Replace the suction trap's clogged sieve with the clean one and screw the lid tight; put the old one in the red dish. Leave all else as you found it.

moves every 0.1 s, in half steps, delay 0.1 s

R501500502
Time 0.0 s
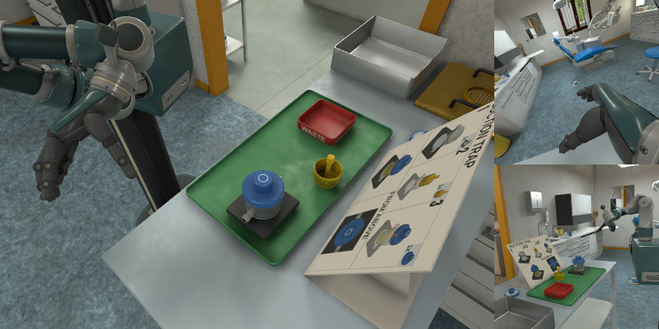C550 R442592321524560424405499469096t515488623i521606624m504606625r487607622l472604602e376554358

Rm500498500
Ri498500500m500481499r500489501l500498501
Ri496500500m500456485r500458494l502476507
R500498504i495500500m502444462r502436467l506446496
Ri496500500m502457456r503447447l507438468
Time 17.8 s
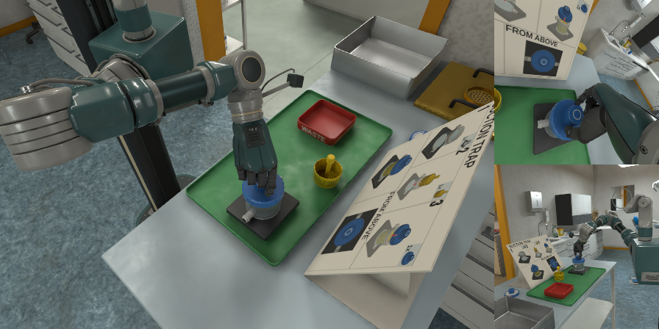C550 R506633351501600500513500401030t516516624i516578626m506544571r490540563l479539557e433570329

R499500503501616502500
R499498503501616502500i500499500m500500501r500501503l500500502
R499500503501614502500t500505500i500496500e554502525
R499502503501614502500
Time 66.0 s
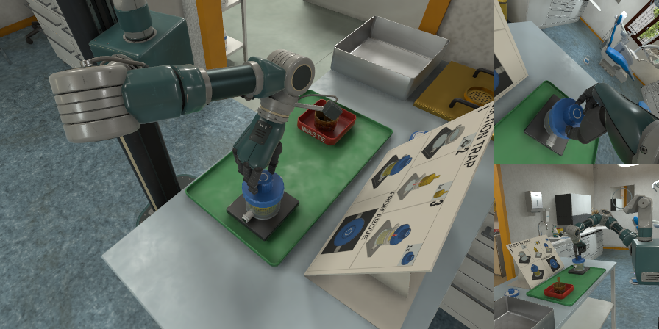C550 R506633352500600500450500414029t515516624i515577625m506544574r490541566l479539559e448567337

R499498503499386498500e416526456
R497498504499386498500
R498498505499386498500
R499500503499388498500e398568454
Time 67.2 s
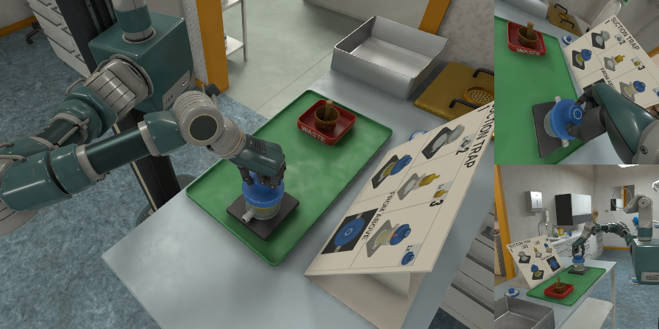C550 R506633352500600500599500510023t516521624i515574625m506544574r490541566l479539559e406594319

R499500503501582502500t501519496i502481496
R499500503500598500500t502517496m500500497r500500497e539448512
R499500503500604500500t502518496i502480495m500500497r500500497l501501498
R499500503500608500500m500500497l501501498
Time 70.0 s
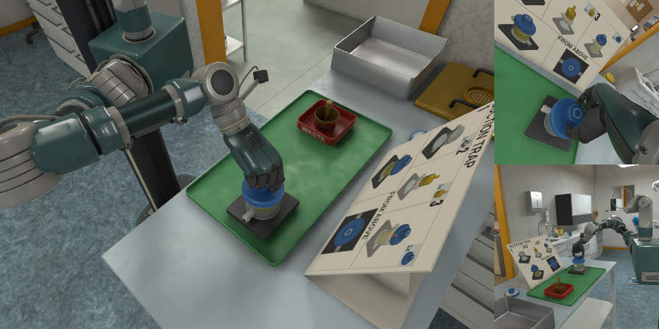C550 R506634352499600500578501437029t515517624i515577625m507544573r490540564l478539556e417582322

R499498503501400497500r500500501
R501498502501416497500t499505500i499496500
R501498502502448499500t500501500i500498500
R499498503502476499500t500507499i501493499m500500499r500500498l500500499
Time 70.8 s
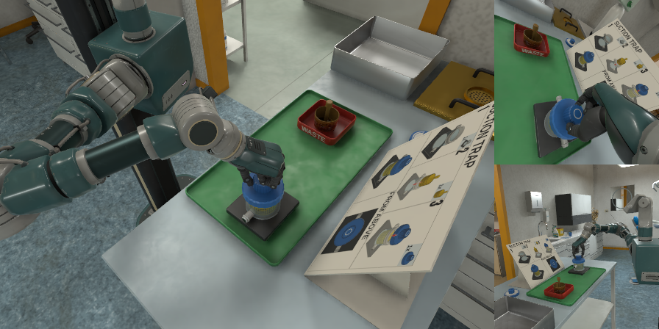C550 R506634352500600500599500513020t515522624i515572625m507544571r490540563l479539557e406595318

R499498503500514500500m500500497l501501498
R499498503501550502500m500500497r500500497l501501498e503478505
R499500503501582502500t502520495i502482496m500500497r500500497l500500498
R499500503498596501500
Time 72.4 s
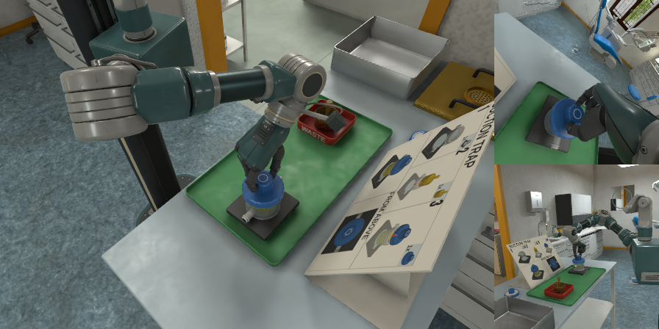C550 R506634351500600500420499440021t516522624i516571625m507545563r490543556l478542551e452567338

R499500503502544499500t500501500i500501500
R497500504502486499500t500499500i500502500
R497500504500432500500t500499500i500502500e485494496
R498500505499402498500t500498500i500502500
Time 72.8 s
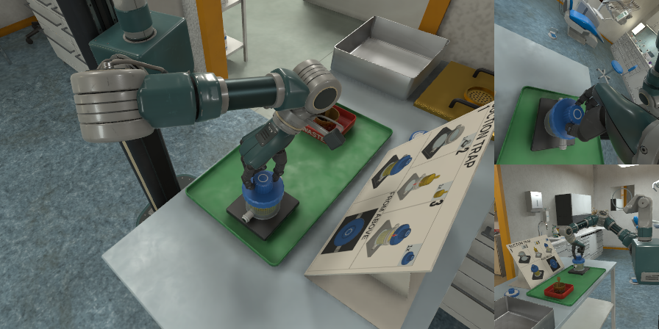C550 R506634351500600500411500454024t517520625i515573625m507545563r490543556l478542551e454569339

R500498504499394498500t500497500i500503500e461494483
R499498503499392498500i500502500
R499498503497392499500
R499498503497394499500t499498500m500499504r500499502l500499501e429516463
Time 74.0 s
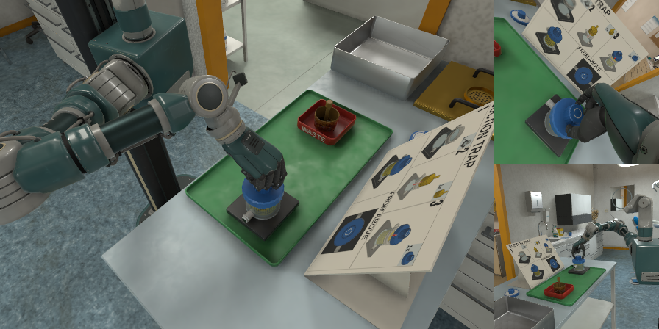C550 R506634352499600499594501465025t515519625i515576626m507543574r491540565l479539559e412587320

R501498502501456497500
R499498503502482499500t501509498i502490498m500500499r499500499l500501499
Rt501514497i502486497m500500497r500500497l500500497
Rt501517496i502483496
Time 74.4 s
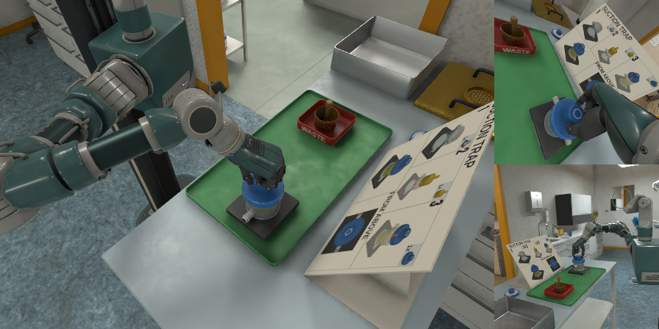C550 R506634352500600500600500494021t516522625i515573625m507543573r490540565l479539559e406593319

Rt500516496m500500497r500500497l501500497
Rt500514497i502485497m500500497r500500497l501501497
R500498504500524500500t501523493i503476493m500500497
R499498503500562500500t502530490i504470490m500500497r500500497l500500498
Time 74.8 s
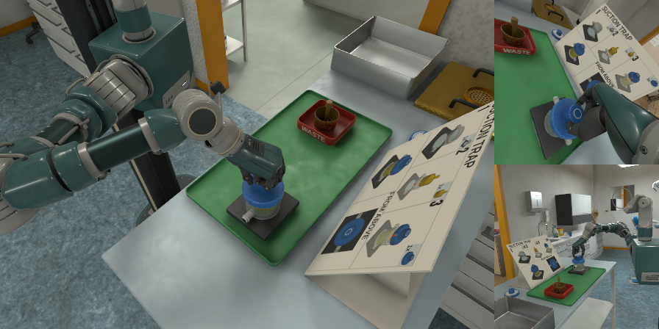C550 R506634352500600500600500493020t515523624i515572625m507544569r490540561l479540555e406593319

R499500503501588502500i504470490m500500497r500500497l500500498e544448512
R501498502501596502500t504531489i505469489m500500497
R499498503498586501500m500500497r500501498l500501498
R499498503498570501500
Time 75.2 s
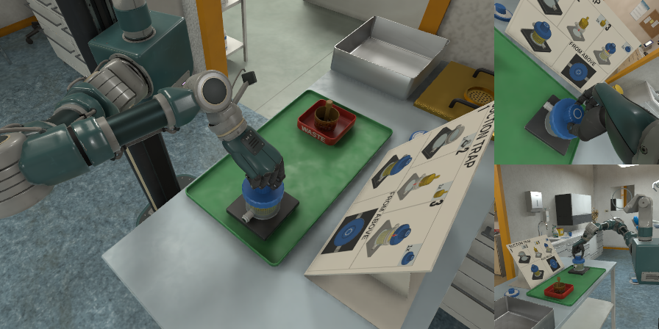C550 R506634352500600500578501437019t513524624i518571625m507544566r491540558l479540553e415584321

R500498504500558500500e549460523
R499500503500552500500t507531489m500501498r499501499l500501499
R499500503501552502500
R499500503501552502500t509531489r499501499
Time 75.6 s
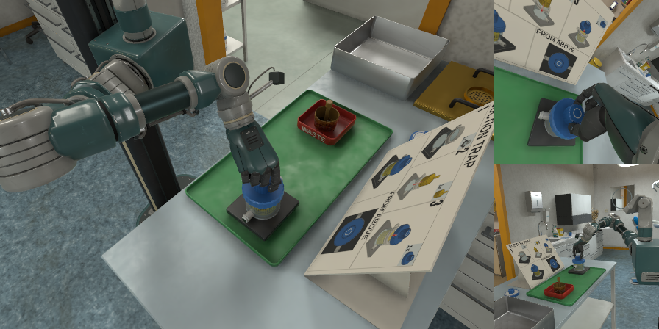C550 R506634352500600500545499411018t512524624i520571625m507544563r490541557l478541551e426575326

R499500503501552502500
R499498503501552502500t511531489r500502499e544478523
R499500503501552502500
R499500503500552500500
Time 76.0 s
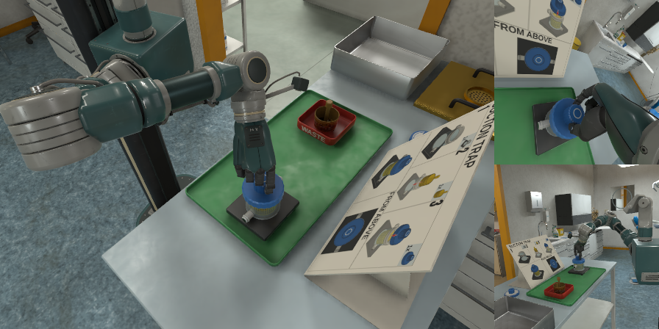C550 R506634352500600500509500400018t511525624i521571625m507545562r490543556l478541551e435570330

R499500503500544500500t514531489
R499498503501532502500
R499498503501522502500t516531489i499470489
R499498503500500500500
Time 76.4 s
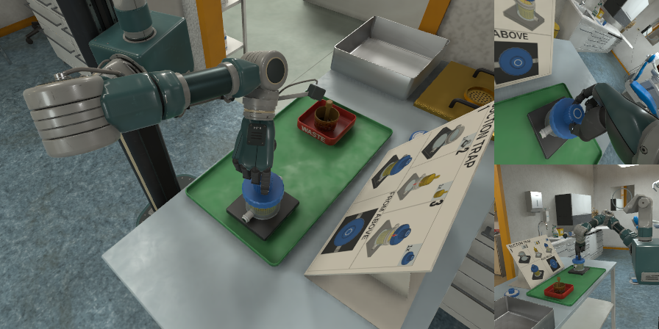C550 R506634352500600500482500402018t510525624i522570625m507545562r490543556l478541551e442568333

Rt519532488i498470488
hold
hold
R499498503500502500500t519532488i499470489
Rt515530489i499471489
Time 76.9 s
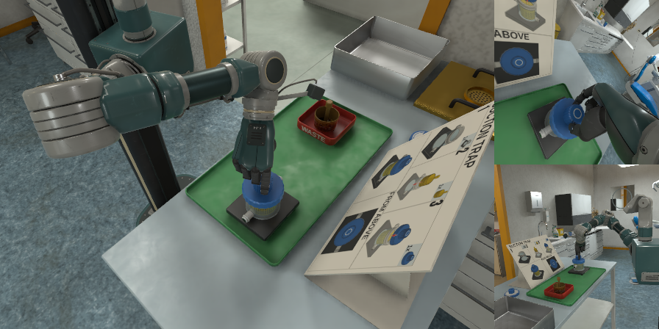C550 R506634352500600499485499401018t510524624i520570625m507545562r490543556l478541551e442569333

Rt509514497i498486496
Rt500499500i501500500
Ri501501500
Rt501499500i501502500
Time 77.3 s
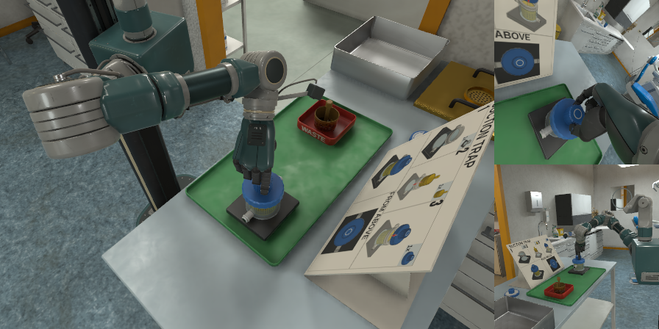C550 R506634352500600499486499401020t509523624i519571625m507545562r490543556l478541551e442569333

Rt501498500i500502500
R499500503t501497500i501503500
Rt504492500i498506500m500499505r500498504l500500503
Rt504494500i496505500m500498507r500499503l500499503
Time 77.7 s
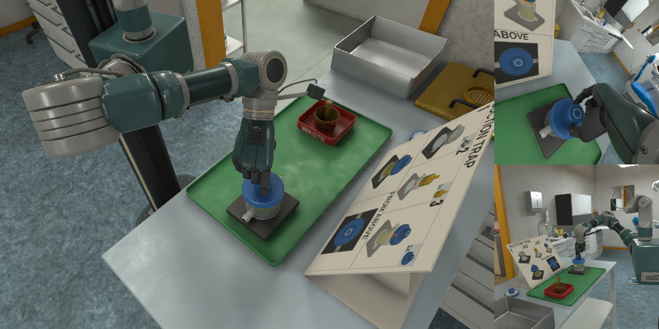C550 R506634352500600499484499401024t510521624i521574625m507545562r490543556l478541551e442569333

Rt504497500i496503500m500498508r500498507l501498506
Rt502498500i496501500m500500506r500499504l500499504
R497478504499500494500t501494500i498506500m500501505r500500504l500500503
R495448504498500487500i499505500r500500502l500500502
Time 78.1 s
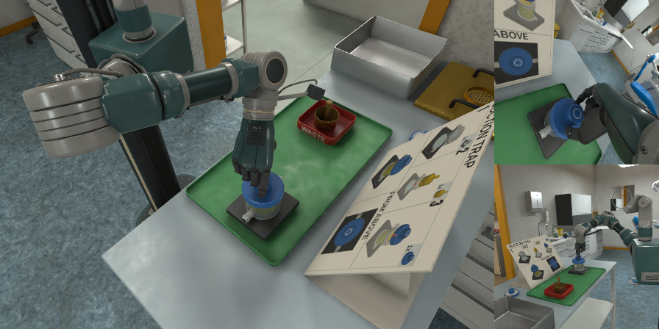C550 R506634352500600500484500401030t514515624i517579626m507542571r490541562l479540556e442569333

R479422512497500479500r500500502e446472504
R459412525496500473500i500501500r500500502e422456513
R440420536495500471500r500500502l500500501e411462510
R427438542496500473500r500499501e417482503
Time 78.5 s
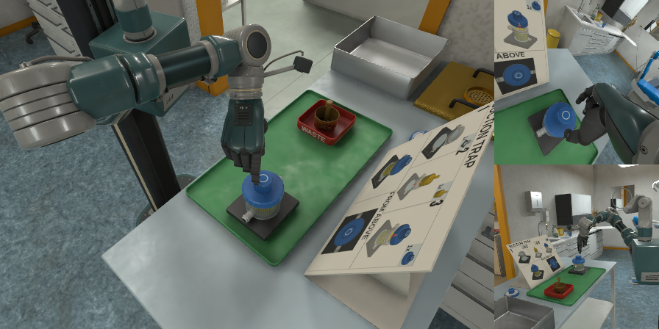C550 R503620354514599498484500401039t514510624i516584626m507544574r490541564l478540558e432563335

R428456539498500477500r500499501e428496497
R437464535498500481500e444504494
R452472530498500487500l501499501e463508493
R465480524498500492500
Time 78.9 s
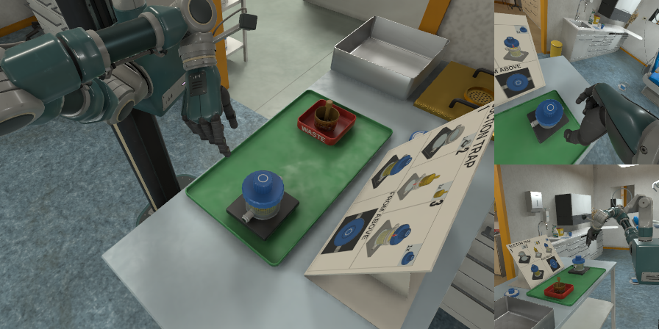C550 R489609361531595495484500401040t515509624i515584626m507544574r490540566l478540559e416560335

R478490515500500496500
R488496508
hold
hold
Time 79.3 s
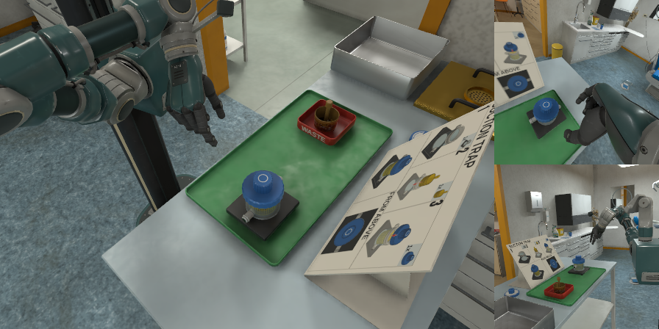C550 R484607364536593494484500401040t515509624i515584626m507544574r490540566l479539560e413561335

hold
hold
hold
hold
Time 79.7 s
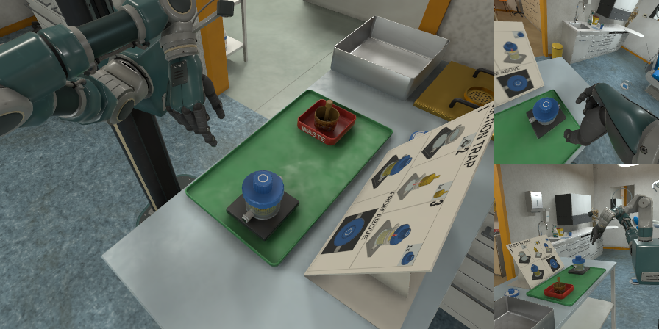C550 R484607364535593495484500401040t515509624i515584626m507544574r490540566l479539560e413561335

hold
hold
hold
hold
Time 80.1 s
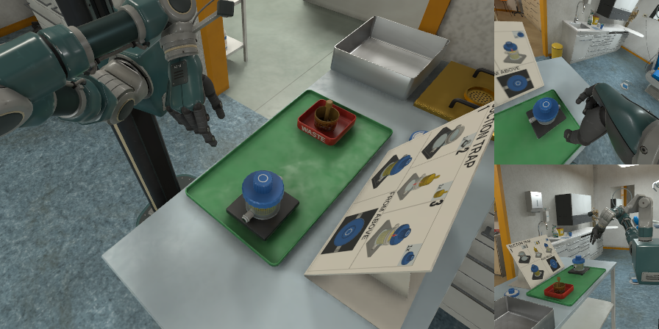C550 R484607364535593495484500401040t515509624i515584626m507544574r490540566l479539560e413561335

done
